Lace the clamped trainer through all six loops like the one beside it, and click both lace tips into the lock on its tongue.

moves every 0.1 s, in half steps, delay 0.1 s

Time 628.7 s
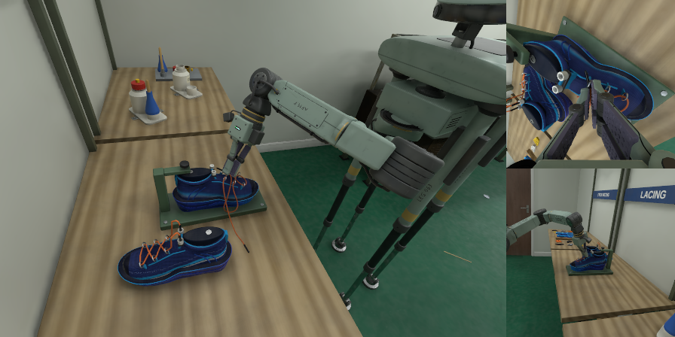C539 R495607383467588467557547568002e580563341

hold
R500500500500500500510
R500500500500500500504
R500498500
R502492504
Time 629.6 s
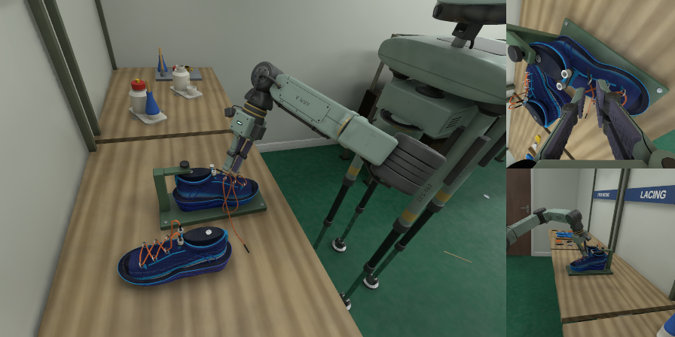C539 R497603384467588467557547568015e581561342

R499484508501518488500
R497494506501536476500
R495498509502556466500
R495500511504574459500e468528505
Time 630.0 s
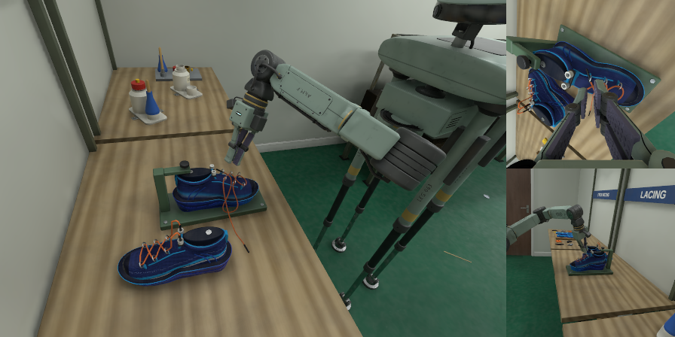C539 R497598386471591471569541559010e580560343

R493500511506588459500e464534506
R493500511508600459500e459536510
R493500511510604465500e469512515
R491500511511606473500e476504517
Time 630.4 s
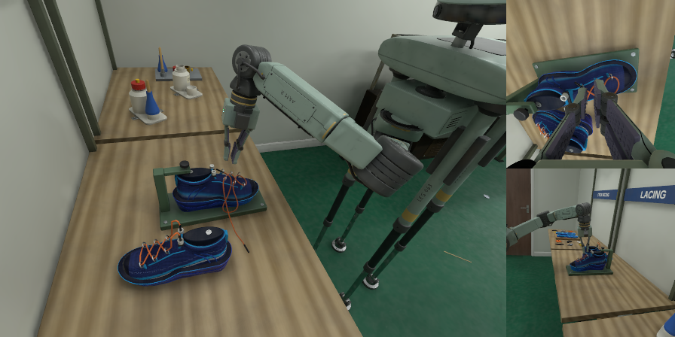C539 R496598388488599489599513505010e572566344

R491498511508600483500e481502514
R493500509501590492500e489492513
R493500509492588497500e490486515
R491500509478592500500
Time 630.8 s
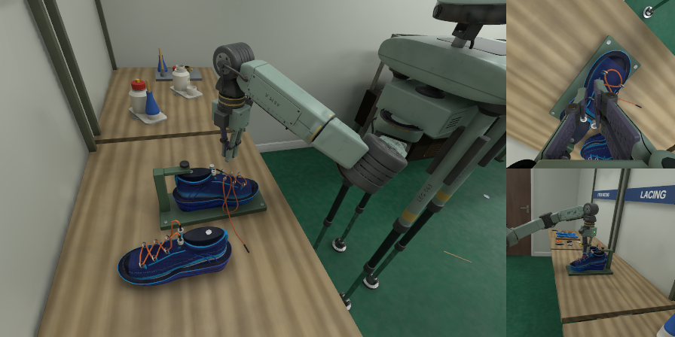C539 R494598391499600499578500438010e568566348

R489502509468594501500
R491502509458596498500
R491502507451590493500
R491502507447584490500
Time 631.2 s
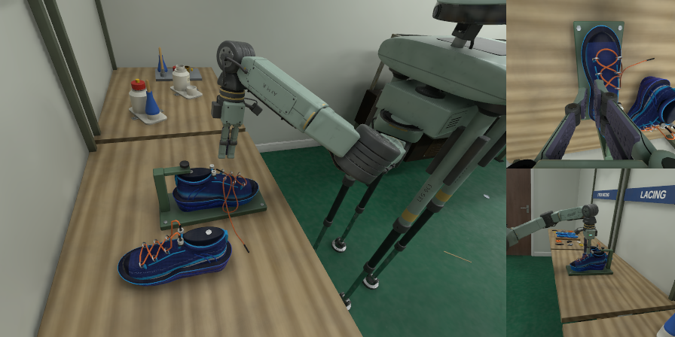C539 R492598392493598479520481404010e565563352

R490502505448572485500
R492504505454556485500
R492506503466540487500
R494508499481522492500
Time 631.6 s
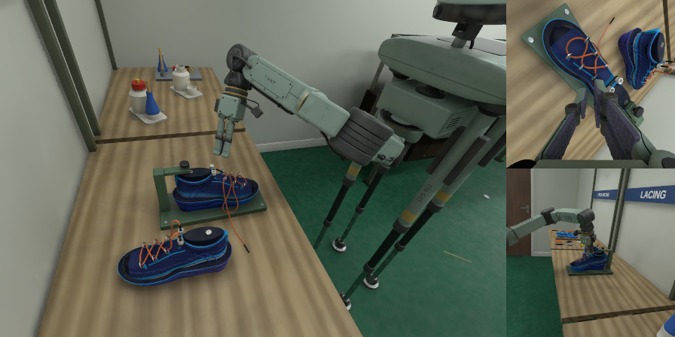C539 R490599394483585451467448421010e562557359

R495512492492510497500
R494524485
R494524483
R497514490500500500500
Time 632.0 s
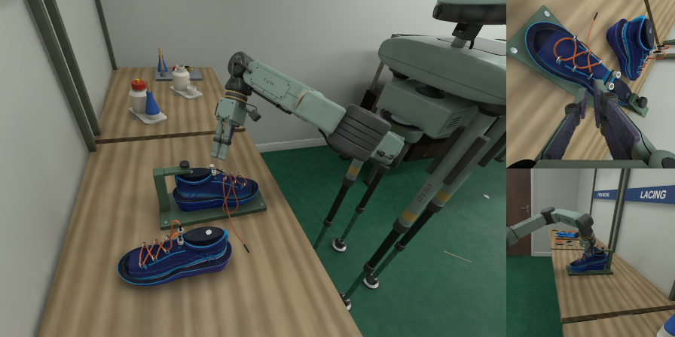C539 R489602392481581445457442431010e561557359

hold
hold
hold
R498508496488500503500
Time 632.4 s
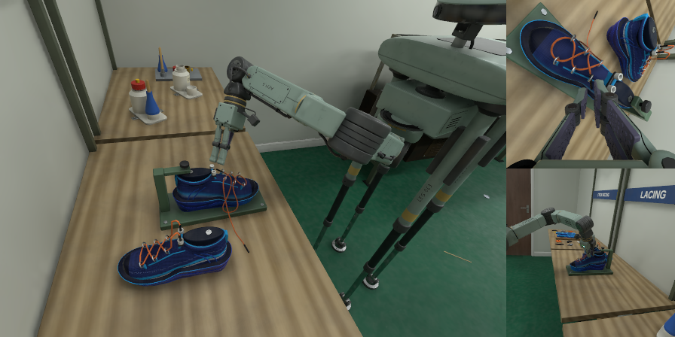C539 R488604391481581445456442431010e562558359

R495516492479502506500
R493518493481502506500
R495514492488502503500
R497512492494500501500
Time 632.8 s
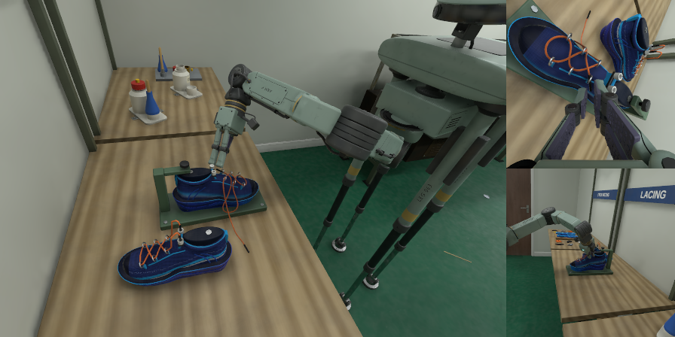C539 R487607390478574436458434438010e560557360

R497510492
R497506494
hold
R500500500
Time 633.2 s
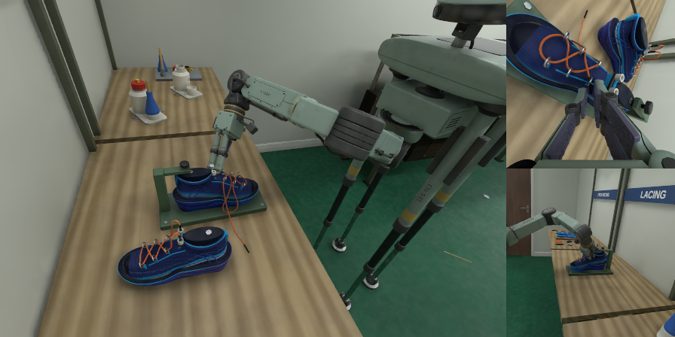C539 R487609388478572434458432440010e560558360

R500500500500500500490
hold
hold
hold
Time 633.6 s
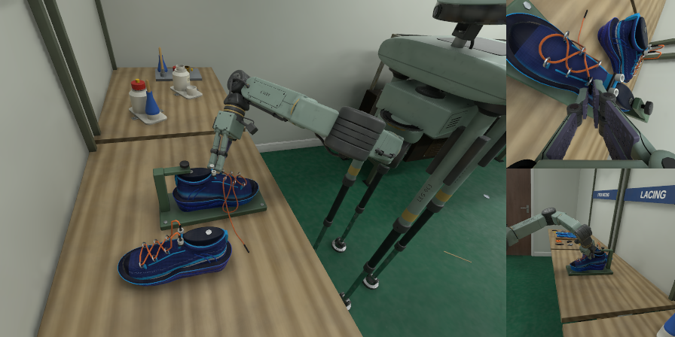C539 R487609388478572434458432440005e560558360

hold
hold
hold
hold
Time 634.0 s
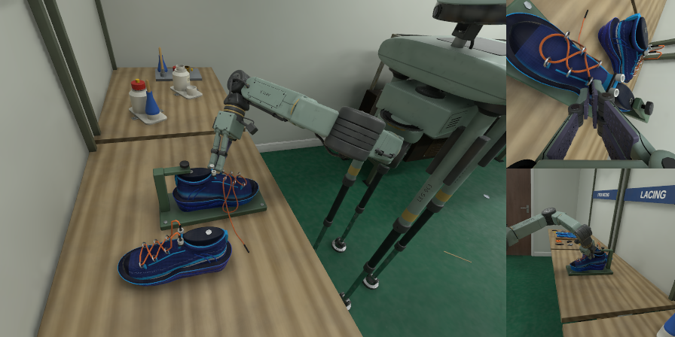C539 R487609388478572434458432440003e560558360

R492498503
R485496508
R479492514508500499500
R478490516520498496500
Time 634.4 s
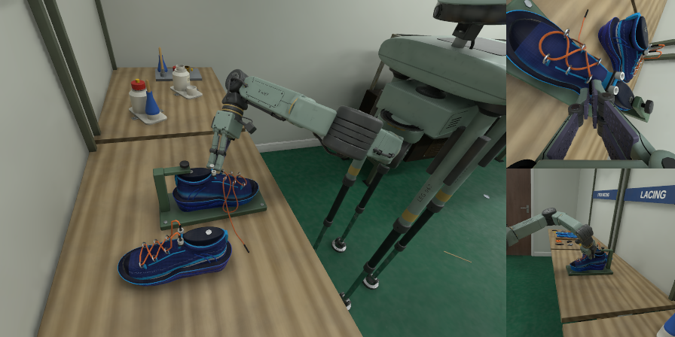C539 R485608389478572434458433439003e559558361

R486490518539492492500
R488488517555488488500
R491486511563484483500
R492488505561484484500
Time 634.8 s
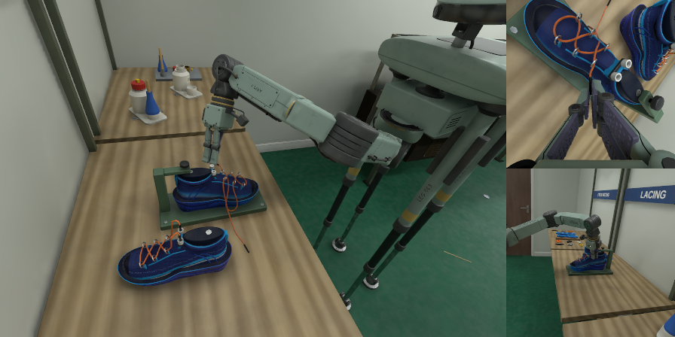C539 R482606393488591460459459419002e558562360

R494488505559486486500
R495490507551488489500
R496494523534494496500
R495500545521498506500
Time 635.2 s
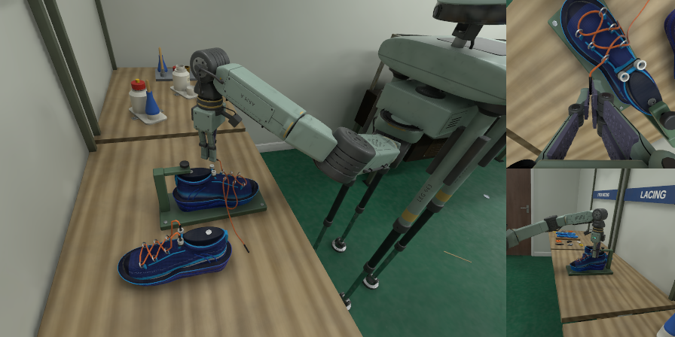C539 R480603394500600498466498406002e557569356

R491500571511500511500
R489500586509500513500
R482496594514500519500
R475490591520500522500
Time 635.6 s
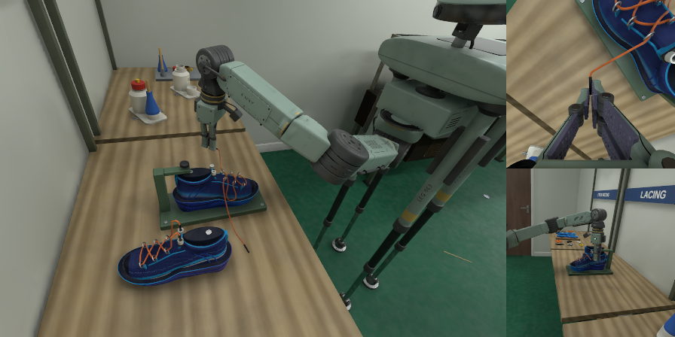C539 R478603410491599508466504406002e555572357

R475486587518500518500e480516518
R474488579511500513500
R477488571
R480490560
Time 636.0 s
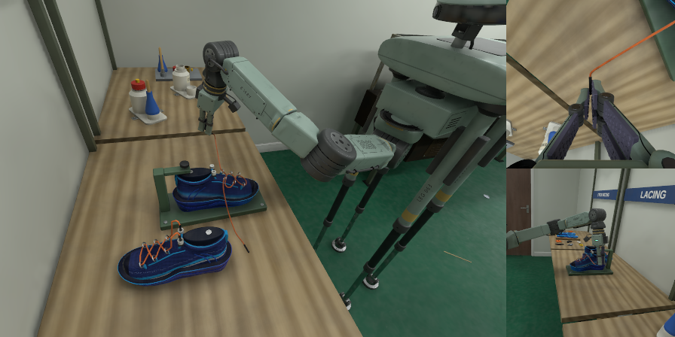C539 R473601428480596518465510407002e551574362

R486502538500500500500
R493520507496500496500
R497560470489502487500
R498598446482502478500
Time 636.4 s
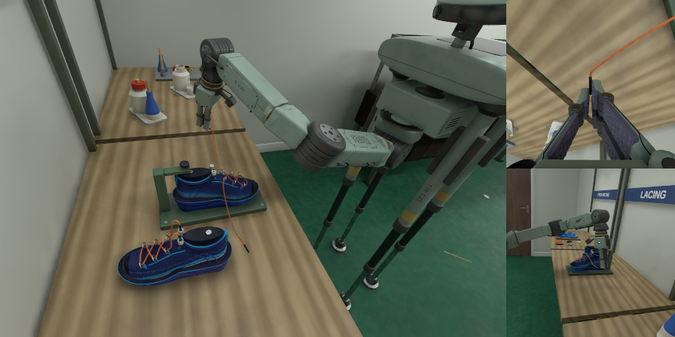C539 R470603433482597516465509407002e547573368

R500610446480502478500
R504600459482502484500
R503588470487502487500
R498574478491500491500
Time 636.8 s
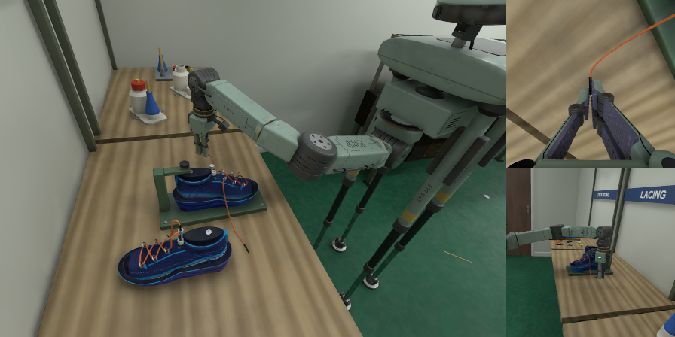C539 R471625423496600503464502407002e545580369

R485550492495500494500
R476532503
R483512506
R494504503500500502518
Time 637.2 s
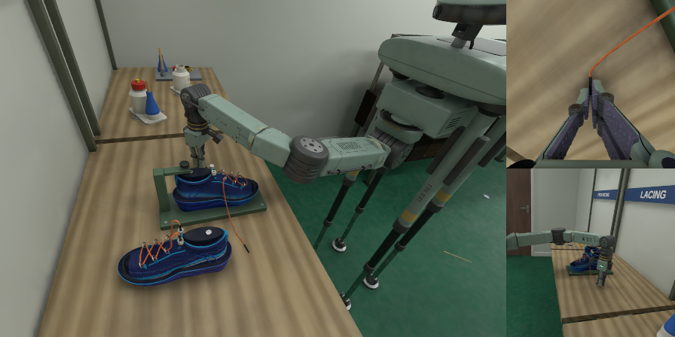C539 R467635422501600500464501407002e542585371

hold
hold
hold
hold
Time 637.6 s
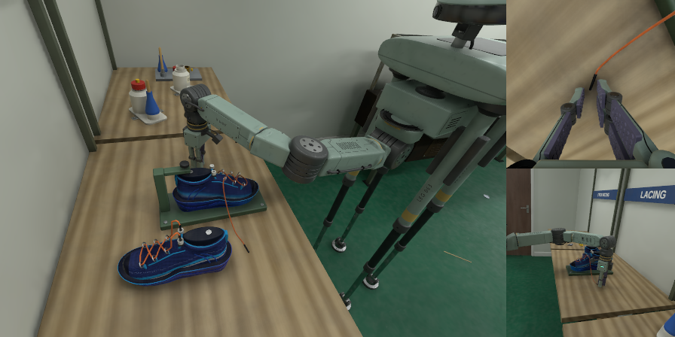C539 R467635422500600500464500407023e542586372

hold
R500496500
R506484497
R515472494
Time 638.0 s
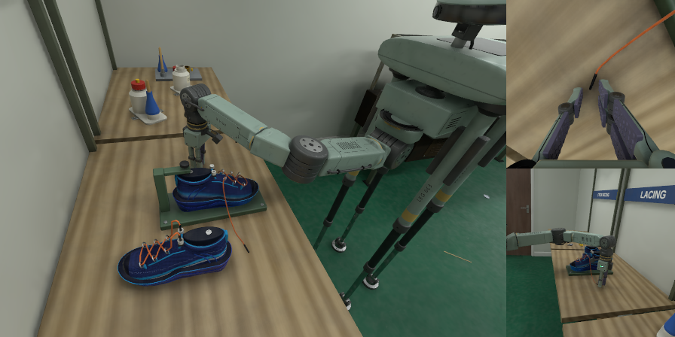C539 R467635422500600500464500407024e542585372

R537474486
R550484481
R535494484
hold
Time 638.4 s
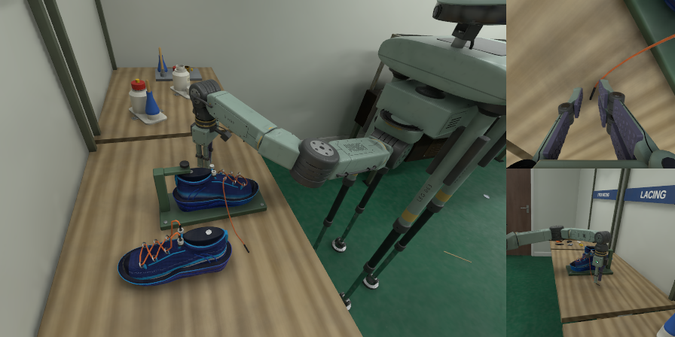C539 R475630419499600500464500407024e546583366

R500502502
R500502502
R500502498500504500520
R501514490500524500500
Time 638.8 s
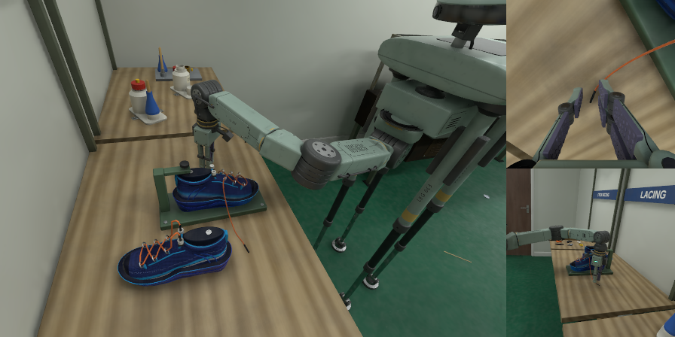C539 R475630418500600500464500407024e547583364

R500528484500542500500
R501530488500532500500
R501524494500514500500
R500516498
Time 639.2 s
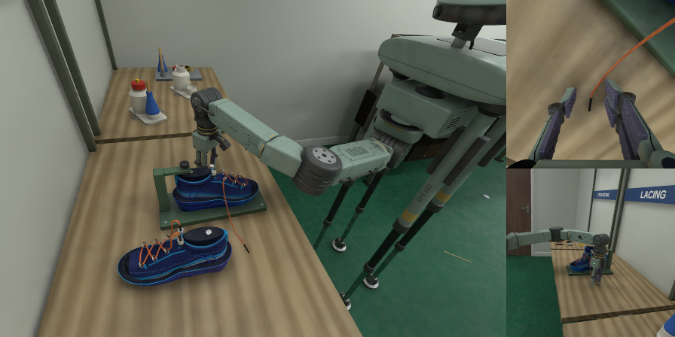C539 R476635416500600501445500417044e548586362

R500512500500500500466
R500514500
R500516500500498498490
R500518500500498498490
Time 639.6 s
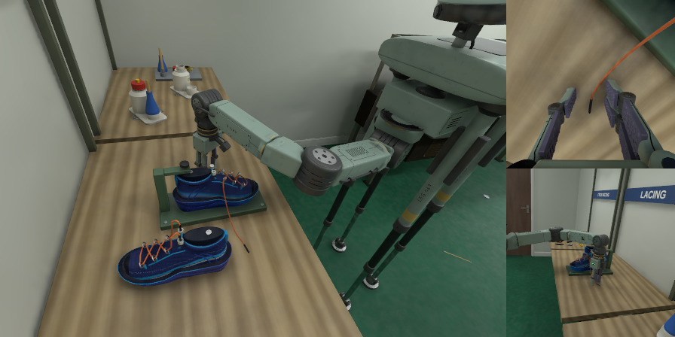C539 R476636416499600500444500417044e548586362

R500518500500500500490
R500518500500500500490
R498518496500498500461
hold
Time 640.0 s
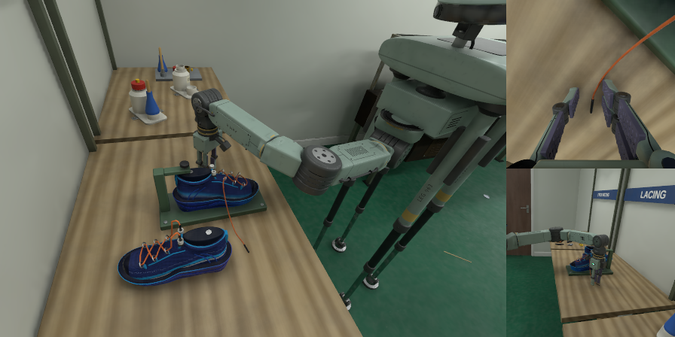C539 R476636417500600500444500417033e547586363

hold
hold
hold
hold
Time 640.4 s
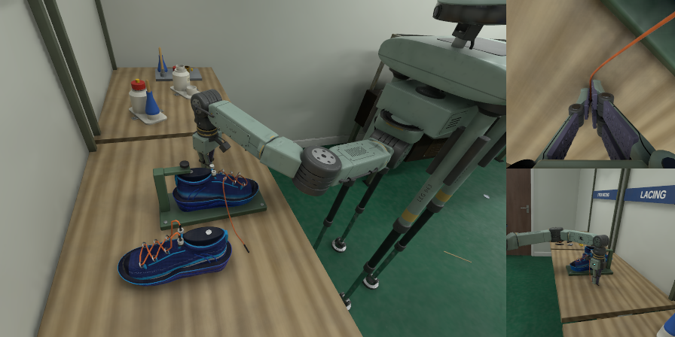C539 R476636416500600500444500417002e548586362

hold
hold
hold
hold
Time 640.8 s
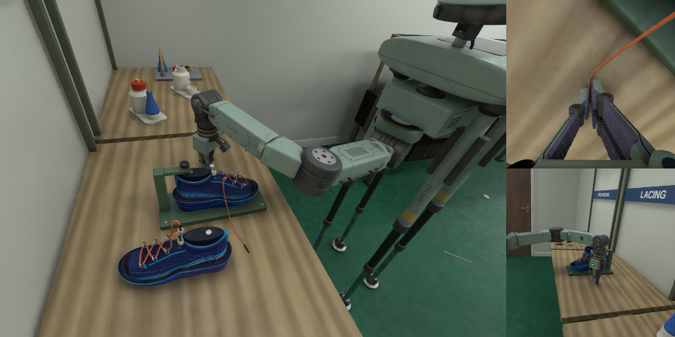C539 R476636416500600500444500417002e548586362

hold
hold
hold
R500494500
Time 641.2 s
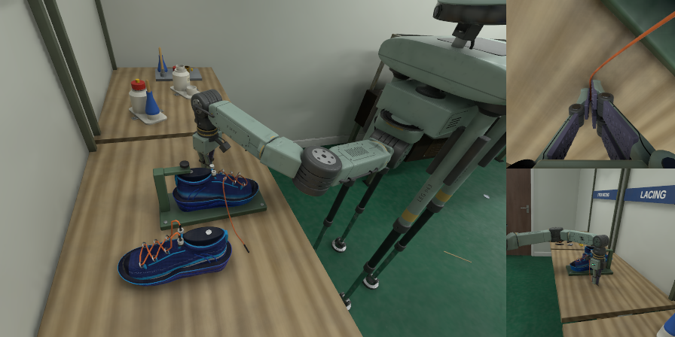C539 R476636416500600500444500417002e548586362

R500476500500498500500
R500458498500488500500
R502452498500472500500
R504454496500448500500
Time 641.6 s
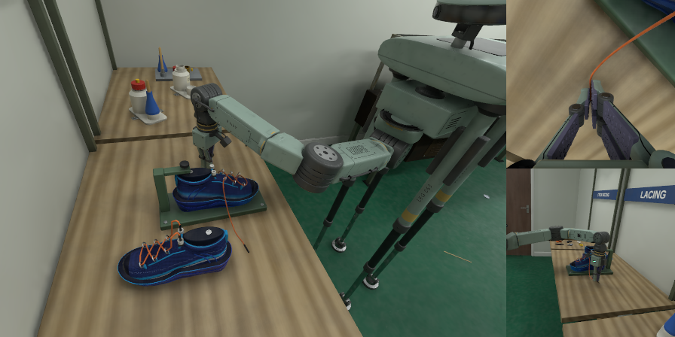C539 R476630416500600500450500414002e548584363

R505456493500424500500
R507454489500404500500
R509456487502392500500
R509458487502384500500
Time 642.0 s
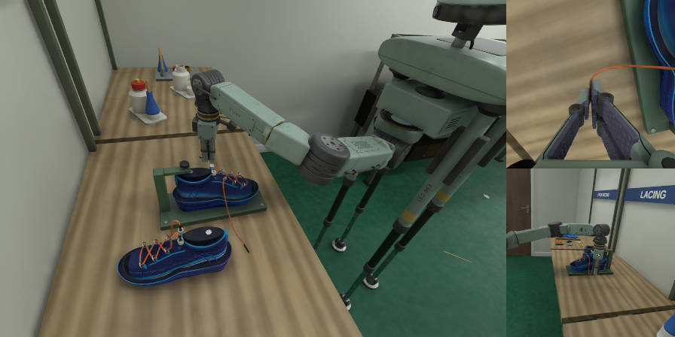C539 R477621414499600500507500400002e549578363

R511460487500382498500
R511462489500392498500
R511464487500400500500
R513464487500402500500
